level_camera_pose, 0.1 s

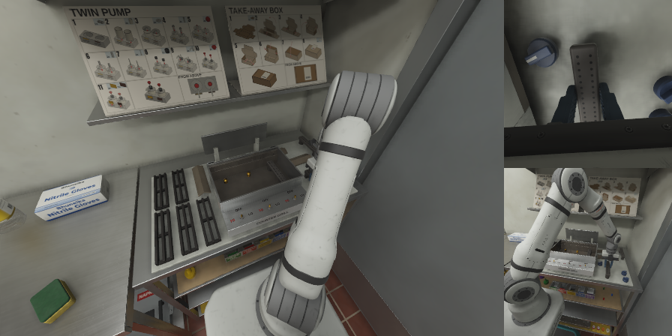R 291 591 560, 0 100 0, 92 0 39, 30. Base. Camera 1542, 0 68 73, 100 0 0
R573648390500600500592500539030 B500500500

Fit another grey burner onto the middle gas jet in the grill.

R572645390500600500592500539000
